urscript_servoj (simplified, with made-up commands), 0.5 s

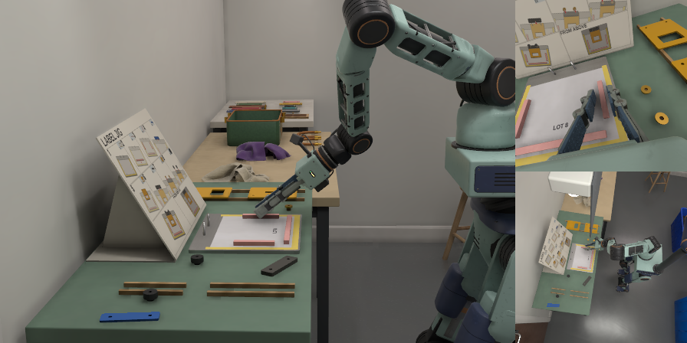R joints -36 62 -44 137 -16 -64 -136, 542 -45 36, 78 -1 -63, 0 -100 1, 27. Torso joints 418. Base. Camera 424 1607 514, 8 -97 -23, -100 -7 -2
servoj([-0.6221, 1.0851, -0.7623, 2.3911, -0.2840, -1.1145, -2.3774])
rq_move(205)
set_torso([0.418])
set_base([0.000, 0.000, 0.0000])

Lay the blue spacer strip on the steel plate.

servoj([-0.7847, 0.9670, -0.7816, 2.4195, -0.2265, -0.9691, -2.3752])
